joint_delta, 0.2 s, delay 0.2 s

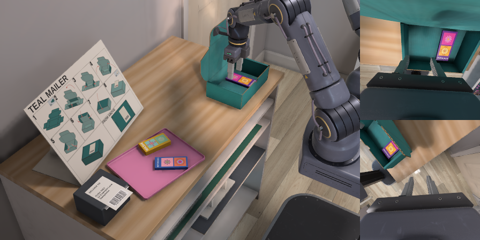R joints 3 41 -16 60 5 79 -75, 579 -309 186, 0 25 -97, 86 -50 -13, 34. L joints -32 50 -7 81 -14 59 36, 499 -13 117, 0 0 -100, 0 -100 0, 56. Torso joints 514. Base. Camera -83 1233 1040, 42 -63 -65, -83 -55 0

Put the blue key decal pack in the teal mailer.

R500499500502500498499500 L619397480614475448406500 B500500500
